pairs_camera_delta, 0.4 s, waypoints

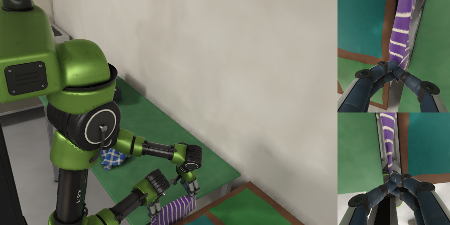R -66 396 1210, 8 83 55, 60 40 -69, 0, tips 0 -4 143, 12 3 145, -12 -2 145. L 95 346 1318, 20 87 45, -59 -25 76, 0, tips 0 7 145, 12 -2 147, -12 -4 146. Base. Camera 1071, 9 -85 -52

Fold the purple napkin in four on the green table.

R: position x=-16 y=+9 z=+26 rotation rx=-0.5 ry=+0.1 rz=-0.2 grip=+1 thumb thumb_x=+0 thumb_y=+23 thumb_z=-15 index index_x=+0 index_y=-20 index_z=-12 middle middle_x=+0 middle_y=-18 middle_z=-12 | L: position x=-15 y=+9 z=+27 rotation rx=-6.0 ry=+1.6 rz=-3.0 thumb thumb_x=+0 thumb_y=-14 thumb_z=-7 index index_x=+0 index_y=+12 index_z=-6 middle middle_x=+0 middle_y=+10 middle_z=-4 | base forward=+0 left=-1 turn_left=+0.0
